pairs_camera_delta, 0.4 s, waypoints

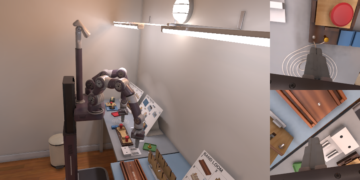R 15 417 1412, -7 94 32, -97 -14 18, 0. L -126 311 1925, -8 94 32, -97 0 -23, 0. Base. Camera 992, 7 -94 -32

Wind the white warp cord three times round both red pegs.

R: position x=+0 y=+0 z=+0 grip=+1 | L: position x=+26 y=+29 z=-73 rotation rx=+0.5 ry=-4.1 rz=-1.6 grip=+1 | base forward=+0 left=+0 turn_left=+0.0
